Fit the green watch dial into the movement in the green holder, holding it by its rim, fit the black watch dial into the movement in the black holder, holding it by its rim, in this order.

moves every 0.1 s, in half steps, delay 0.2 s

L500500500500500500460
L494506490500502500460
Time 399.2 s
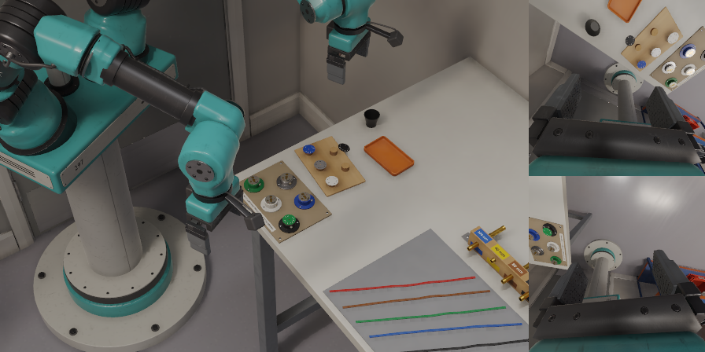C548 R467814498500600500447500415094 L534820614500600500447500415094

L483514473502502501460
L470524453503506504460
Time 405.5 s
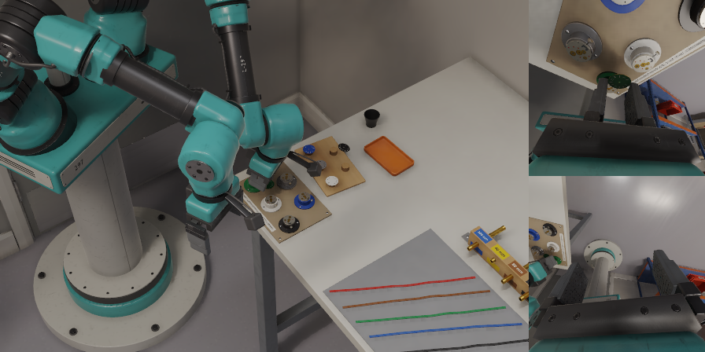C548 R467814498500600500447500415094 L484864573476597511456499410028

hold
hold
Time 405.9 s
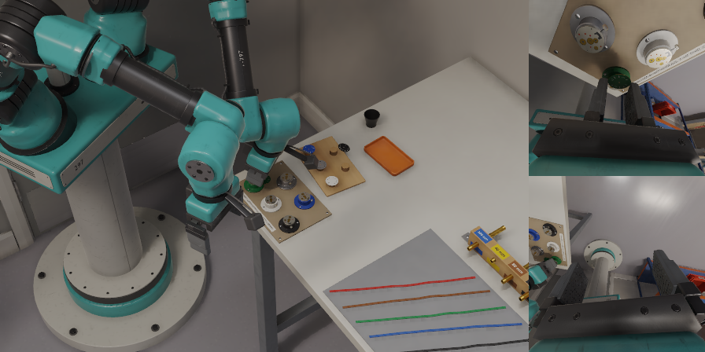C548 R467814498500600500447500415094 L483865575476597510459499409028

L472508515500504500500
L481508510
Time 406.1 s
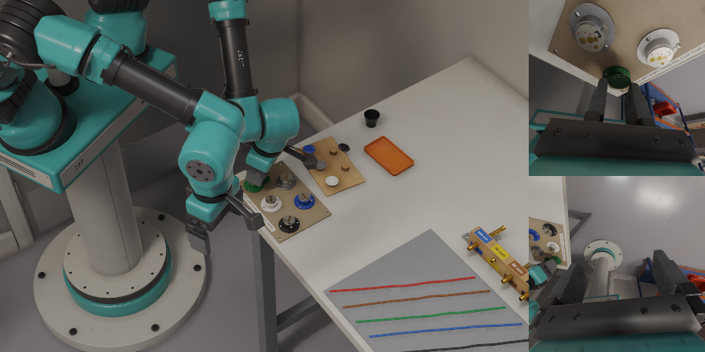C548 R467814498500600500447500415094 L480865577476597510458499409028

L491506504
L497506501
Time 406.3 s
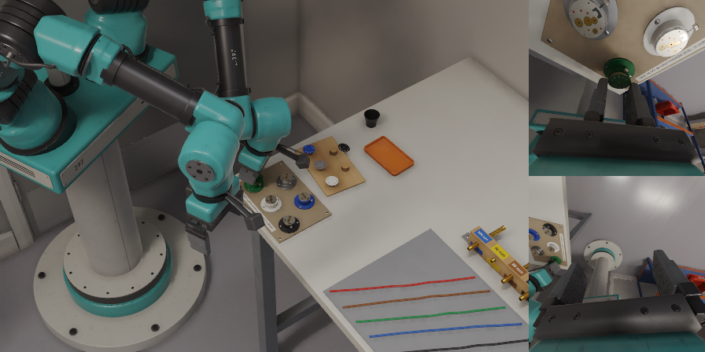C548 R467814498500600500447500415094 L477866578476597510457499410028

hold
L500502500
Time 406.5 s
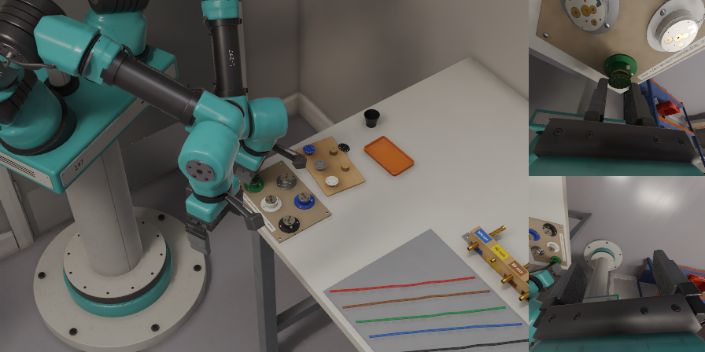C548 R467814498500600500447500415094 L477867578476597510457499410028

hold
hold
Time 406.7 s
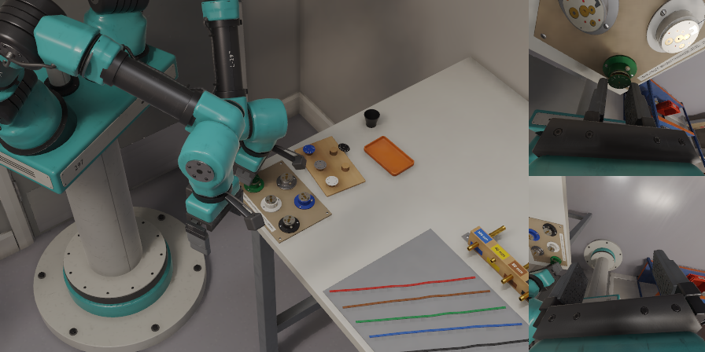C548 R467814498500600500447500415094 L477867578476597510457499410028

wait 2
L500502500
L500504500
hold
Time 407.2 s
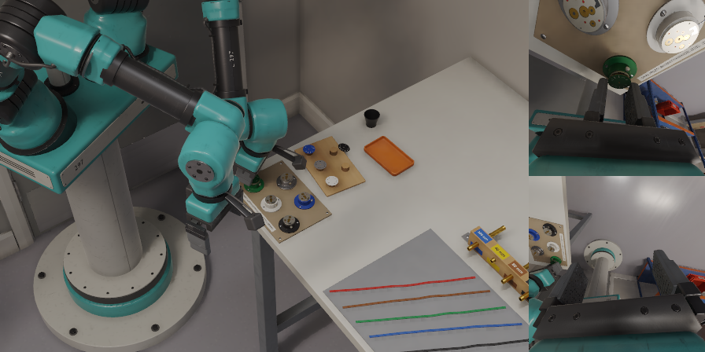C548 R467814498500600500447500415094 L477867578476597510457499410028

hold
hold
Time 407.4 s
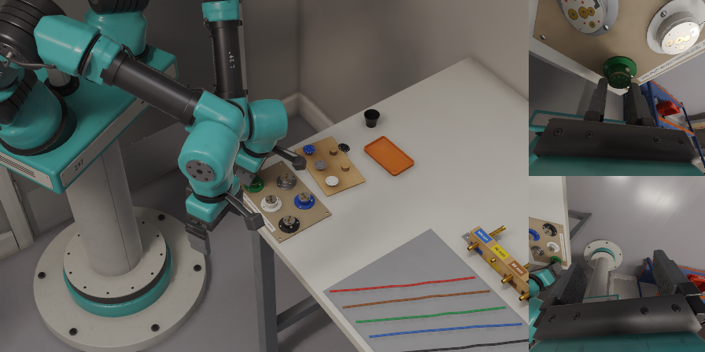C548 R467814498500600500447500415094 L477868578476597510457499410028

L502502501
hold
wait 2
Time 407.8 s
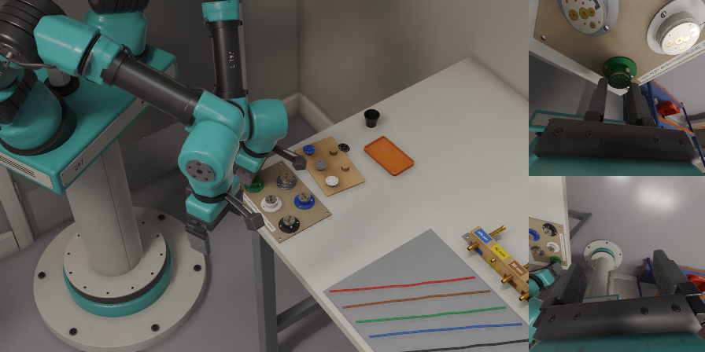C548 R467814498500600500447500415094 L477868578476597510457499410028

hold
L500502500500502500500
L500504500
L500504500500500500500
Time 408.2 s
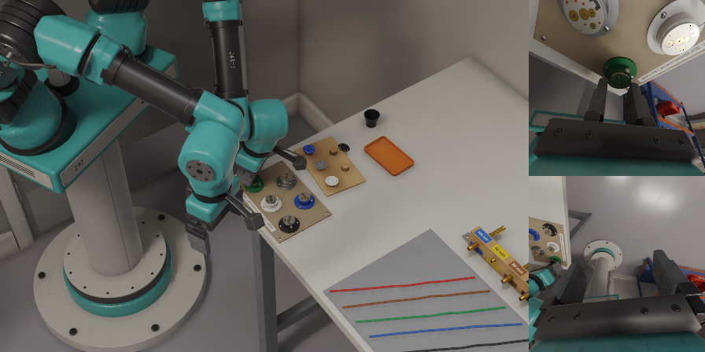C548 R467814498500600500447500415094 L477868578476597510457499410028

L500502500500496500500
hold
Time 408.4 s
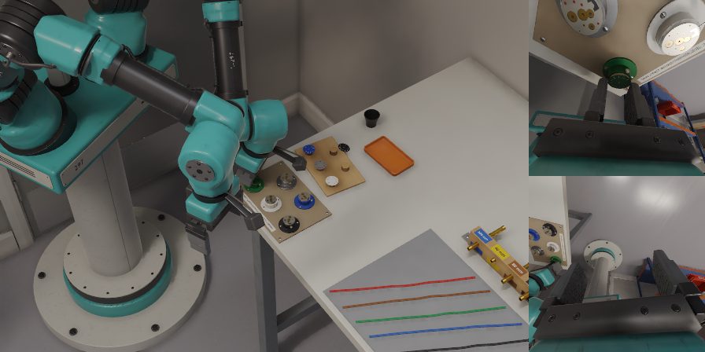C548 R467814498500600500447500415094 L477868578476597510456499410028

L500500500500500500500
hold
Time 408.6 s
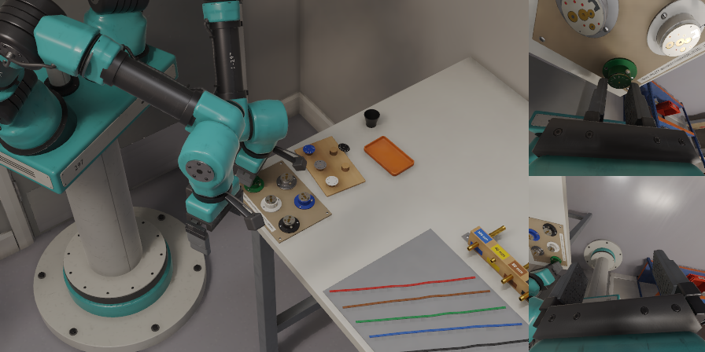C548 R467814498500600500447500415094 L477868578476597510457499410028

hold
hold
L500502500
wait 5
L500500500500500500510
hold
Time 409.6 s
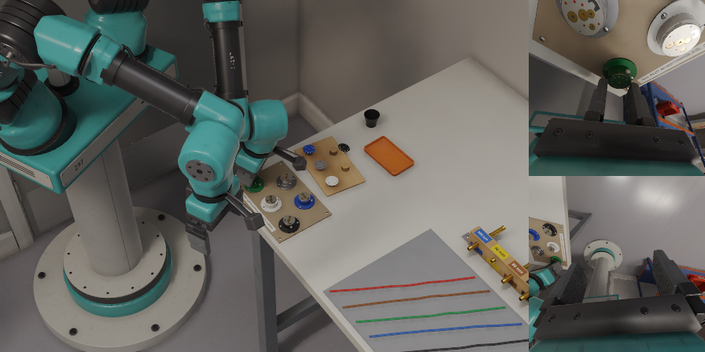C548 R467814498500600500447500415094 L477868578476597510457499410028

hold
hold
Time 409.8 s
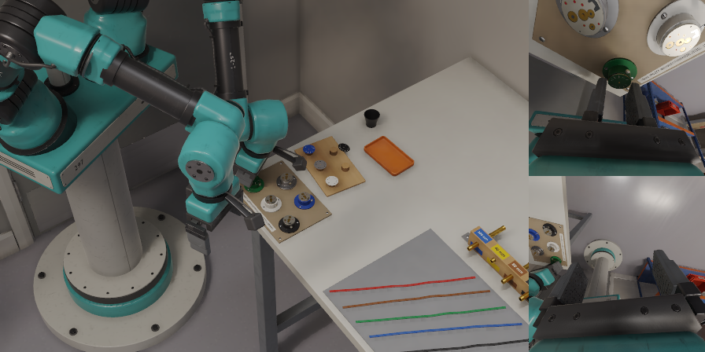C548 R467814498500600500447500415094 L477868578476597510457499410038

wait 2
L500476500502498501500
L505454503503494504500
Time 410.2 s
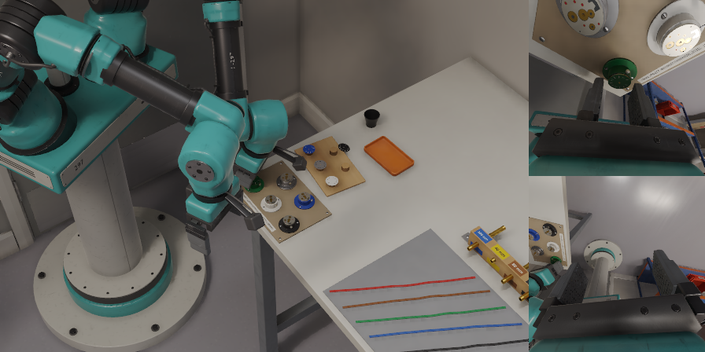C548 R467814498500600500447500415094 L477868578476597510457499410038

L530452511503484506500
L558466523504474509500
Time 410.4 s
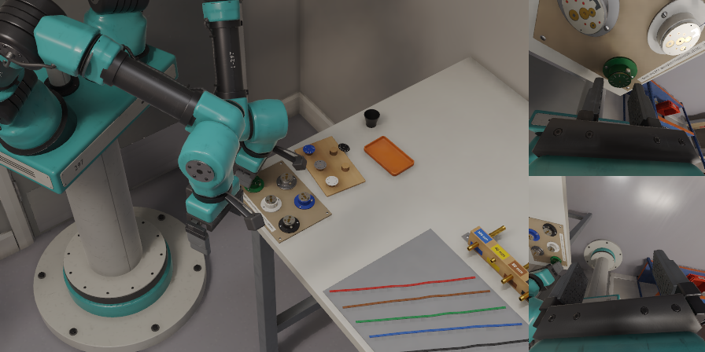C548 R467814498500600500447500415094 L477865578475596511458499409038

L568482529504468513500
L565494527503466515500
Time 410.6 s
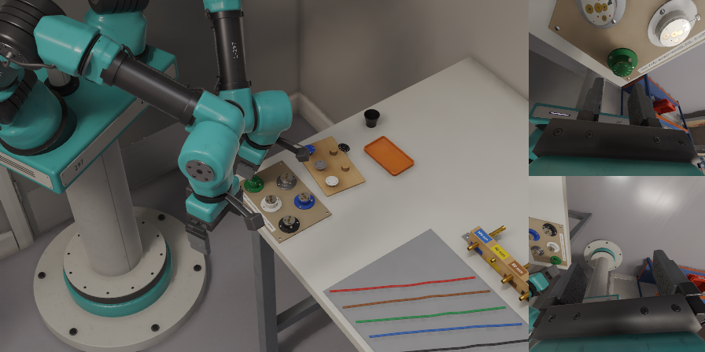C548 R467814498500600500447500415094 L479861579473596510462499407038

L562498523503466515500
L562498523503466515500
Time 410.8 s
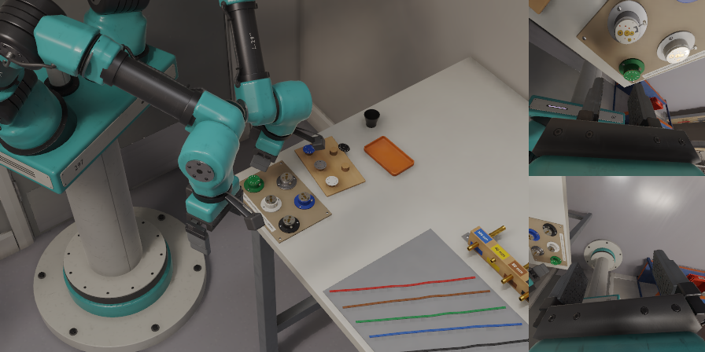C548 R467814498500600500447500415094 L489859583466594507477499403038

L560500523502468514500
L559500522502468514500
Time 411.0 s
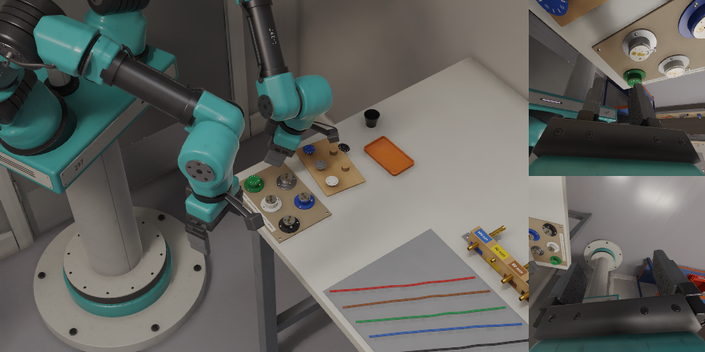C548 R467814498500600500447500415094 L494858586461592504487499401038

L560500523500466513500
L561500525499466515500
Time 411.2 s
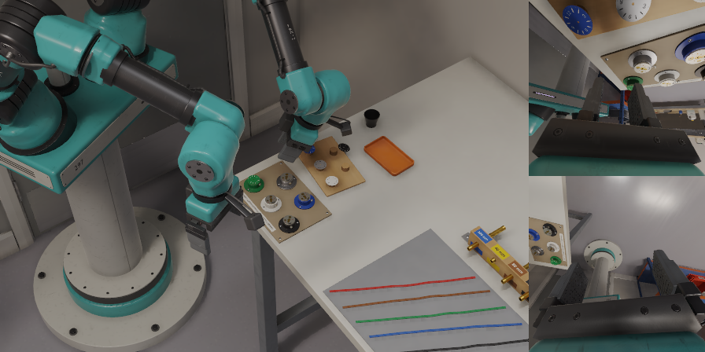C548 R467814498500600500447500415094 L500858588456590500500499400038

L565500527497466514500
L568500526497468514500
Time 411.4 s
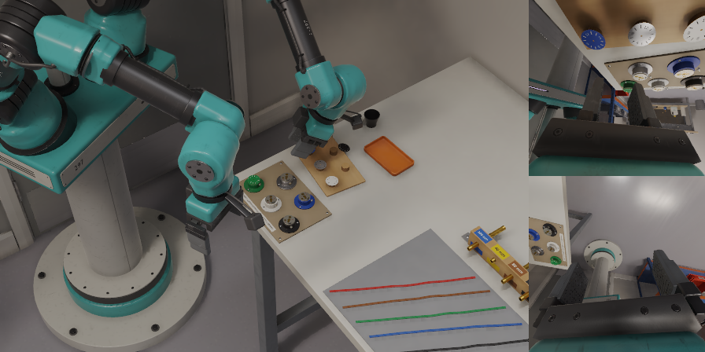C548 R467814498500600500447500415094 L509858591451587492516500401038

L571498528495470513500
L571500528496472512500
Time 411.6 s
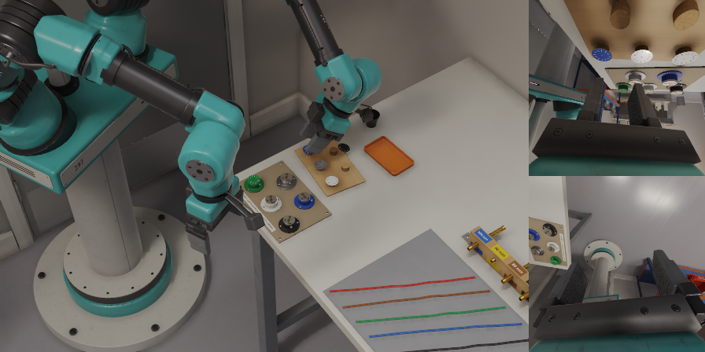C548 R467814498500600500447500415094 L514858594448584486526500403038

L553500523496480507500
L533500515498490504500
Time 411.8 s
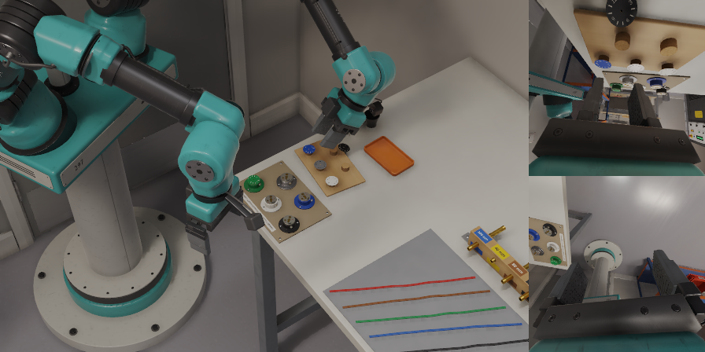C548 R467814498500600500447500415094 L522858597446581479536500407038

L519500507
hold
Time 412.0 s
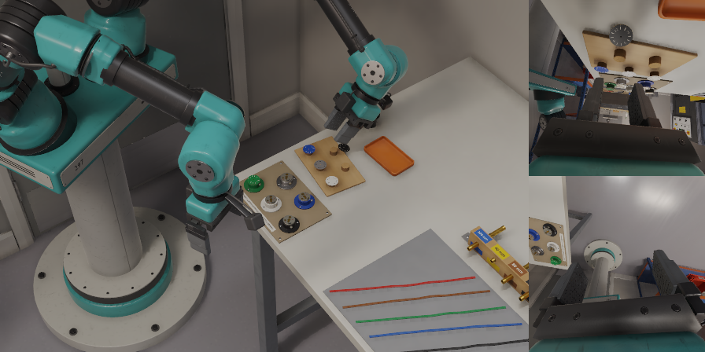C548 R467814498500600500447500415094 L529858600445579473545500411038

hold
hold
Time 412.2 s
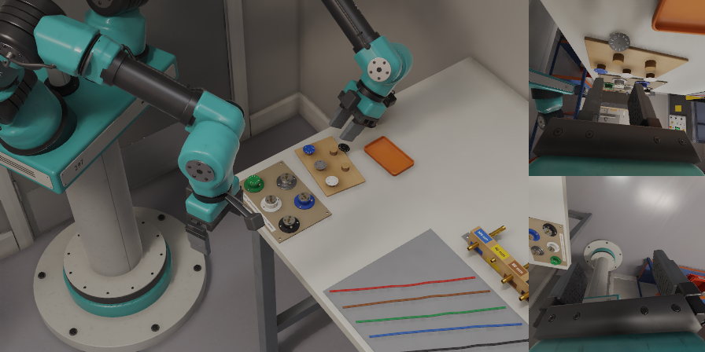C548 R467814498500600500447500415094 L530858601445579472545500411038

L498522504501500503495
L496546507503500506500
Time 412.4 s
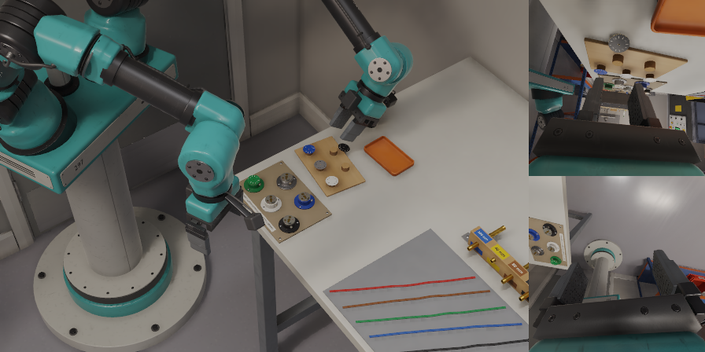C548 R467814498500600500447500415094 L530858601445579472545500411038

L496554507505500507500
L498546504
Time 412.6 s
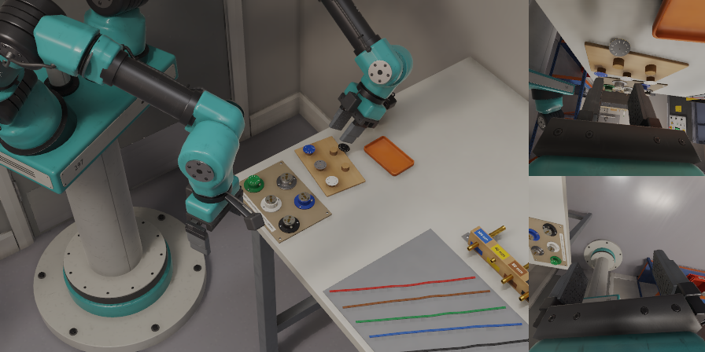C548 R467814498500600500447500415094 L530863601443578473545502411033

L499534502501500503500
L499520502
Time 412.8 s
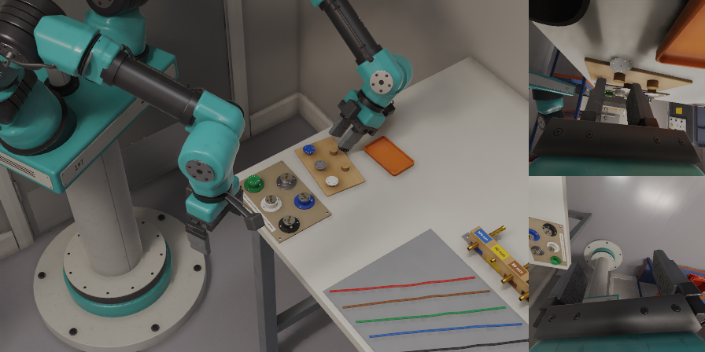C548 R467814498500600500447500415094 L530867602442577474545504411033

hold
hold
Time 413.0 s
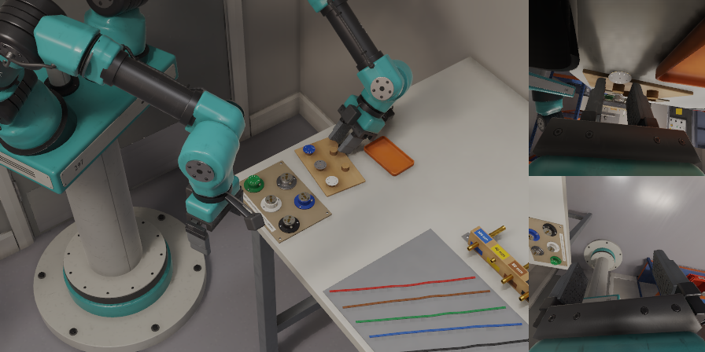C548 R467814498500600500447500415094 L529870602441577474545505411033

hold
L500502500
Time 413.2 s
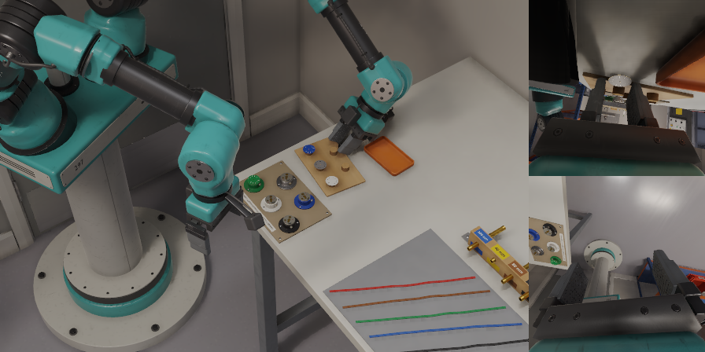C548 R467814498500600500447500415094 L529870602441577474545505411033

hold
hold
hold
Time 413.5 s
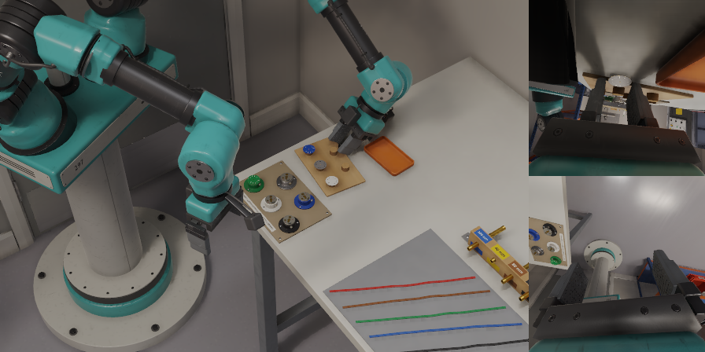C548 R467814498500600500447500415094 L529871602441577474545505411033

hold
L501500498
L503502499
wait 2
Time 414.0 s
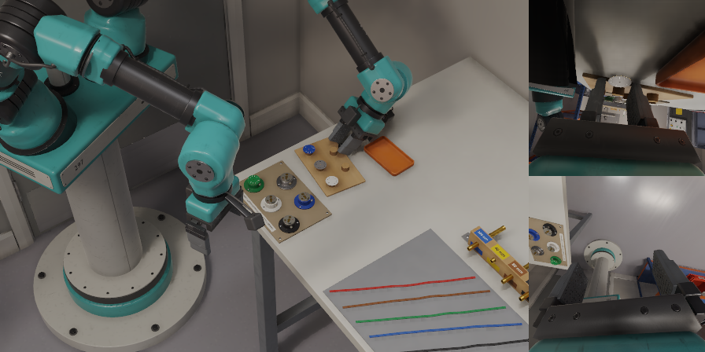C548 R467814498500600500447500415094 L530871602441577474545505411033

hold
L499498502
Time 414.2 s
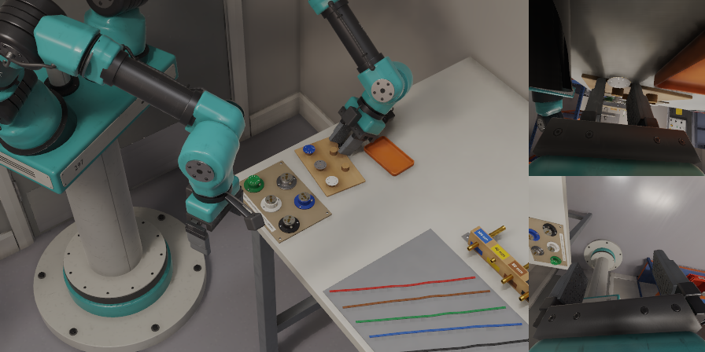C548 R467814498500600500447500415094 L530871602441577474545505411033

hold
L500498500
hold
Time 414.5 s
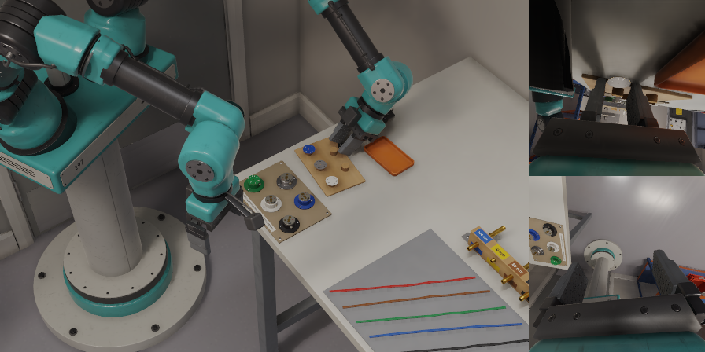C548 R467814498500600500447500415094 L530871602441577474545504411033

hold
hold
hold
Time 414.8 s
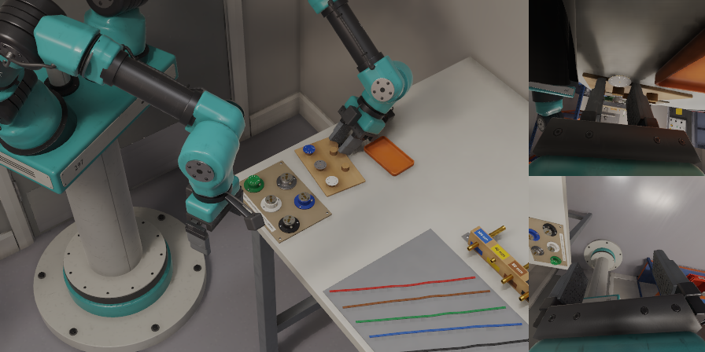C548 R467814498500600500447500415094 L530871602441577474545505411033

L498502499
hold
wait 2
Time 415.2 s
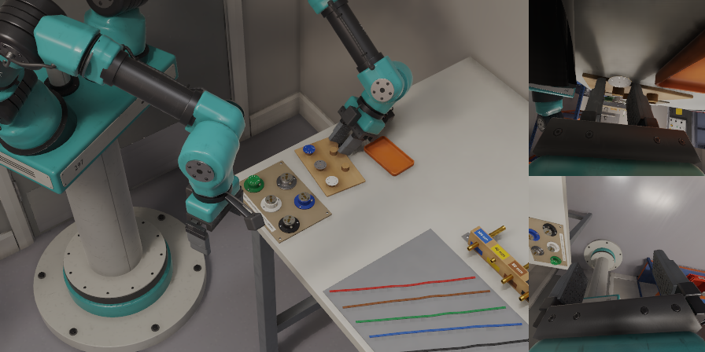C548 R467814498500600500447500415094 L529871602441577474545505411033

L500500500501500498490
hold
L500500500500500500500
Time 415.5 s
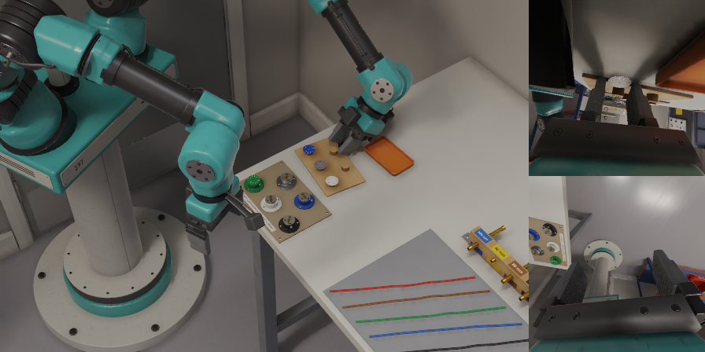C548 R467814498500600500447500415094 L529871602441577474545505411033

hold
hold
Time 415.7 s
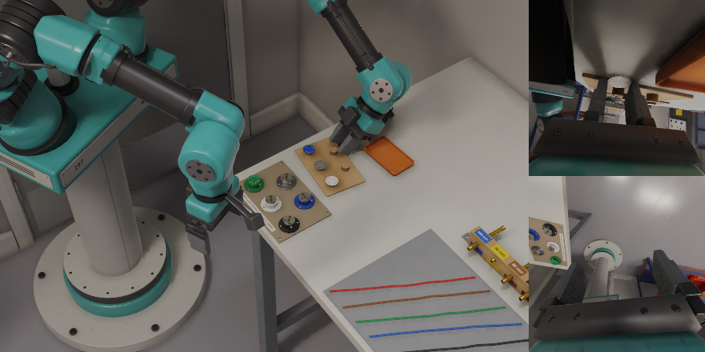C548 R467814498500600500447500415094 L529871602442577474545505411028

L500500500500500500492
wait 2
L500494500
L498488499
L498472499500502500500
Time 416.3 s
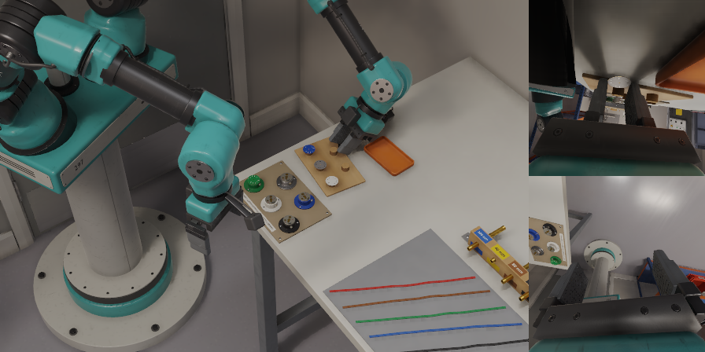C548 R467814498500600500447500415094 L529871602442577474545505411028

L497460496501508498500
L488458476500516496500
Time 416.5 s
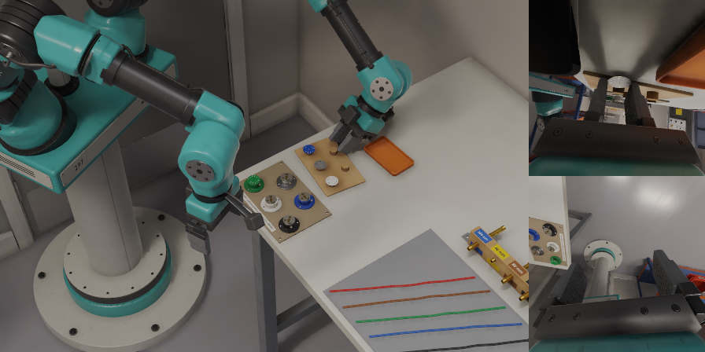C548 R467814498500600500447500415094 L529870602442577474545505411028

L474468450501526494500
L464484434502532492500
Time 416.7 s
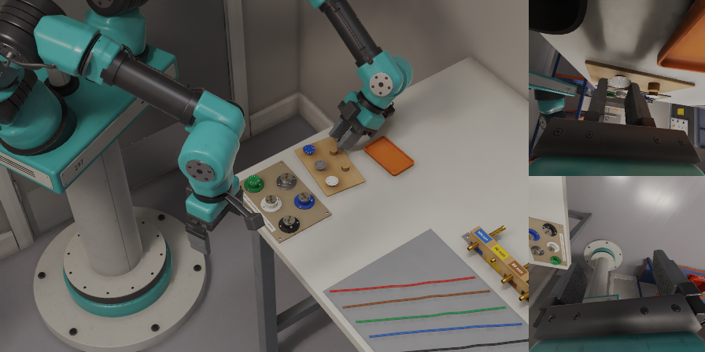C548 R467814498500600500447500415094 L529864601442578477542504409028

L465498432500532491500
L465504432498534490500
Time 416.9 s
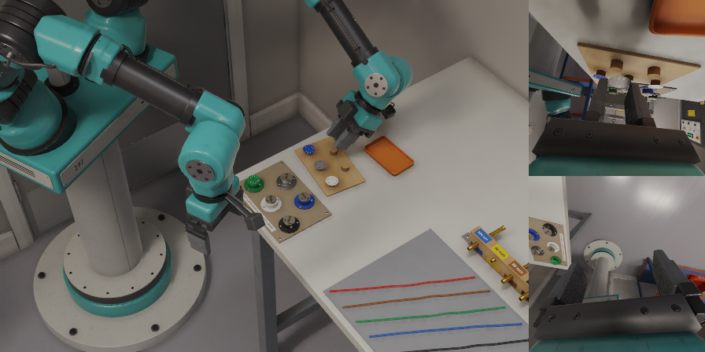C548 R467814498500600500447500415094 L526861594442580484531504405028

L467506438498534490500
L468504440497534492500
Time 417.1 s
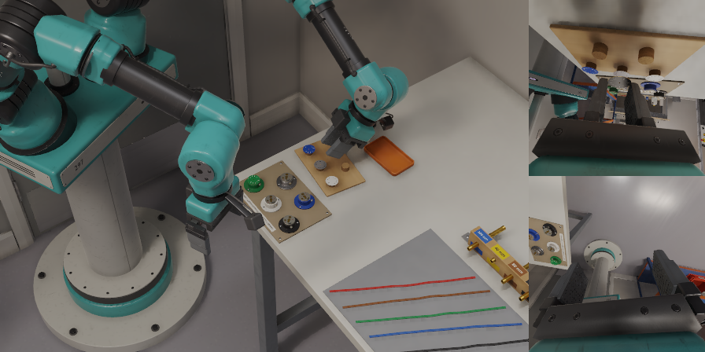C548 R467814498500600500447500415094 L522861587443582491519503402028

L470504441497534492500
L469504439496534491500
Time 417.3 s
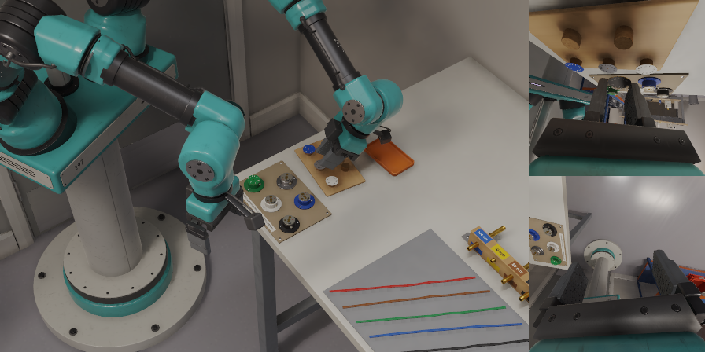C548 R467814498500600500447500415094 L518862580445583498506502400028

L470506441496534491500
L470506441496534491500
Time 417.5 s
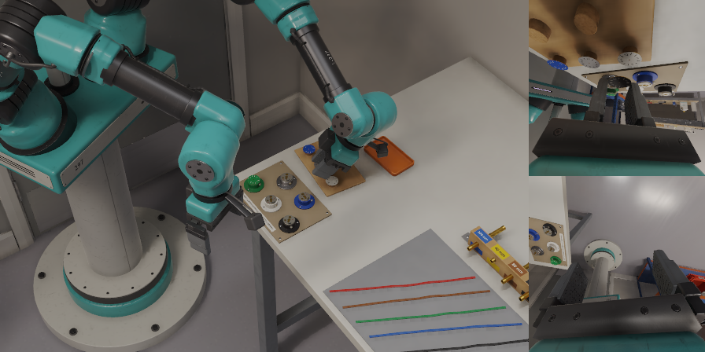C548 R467814498500600500447500415094 L516862575447585503496501400028

L468504436495534493500
L466504431495534493500
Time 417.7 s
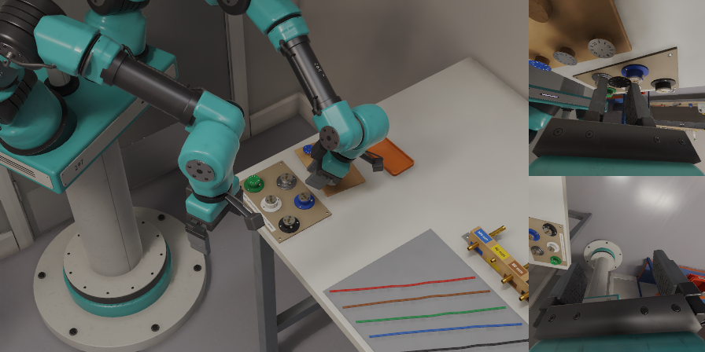C548 R467814498500600500447500415094 L513863569451587508484500401028

L465506425495532493500
L469506434496526495500
